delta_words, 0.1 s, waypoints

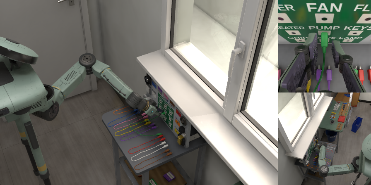R 101 1509 1459, 59 75 31, 47 0 -88, 24. Base. Camera 2361, -1 68 74, 100 1 0

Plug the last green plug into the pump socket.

R left 10 up 12 near 5 tipaway 0 close 5 B500500500
